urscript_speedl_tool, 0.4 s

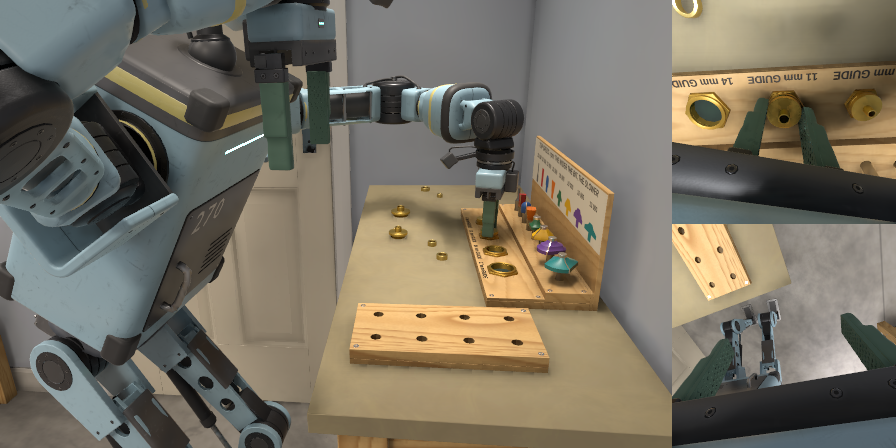R -36 94 502, 1 100 -1, -25 -1 -97, 110. L 288 359 963, 0 100 0, 40 0 91, 33. Base. Camera 396, -1 33 94, 100 4 0

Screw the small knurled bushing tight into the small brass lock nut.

speedl(in_tool([0.000, 0.000, 0.000, 0.00, 0.00, 0.00]), a=5) # right
rq_move(0) # right
speedl(in_tool([0.000, 0.000, 0.000, 0.00, 0.00, 1.06]), a=5) # left
rq_move(195) # left
set_base([0.000, 0.000, 0.000])
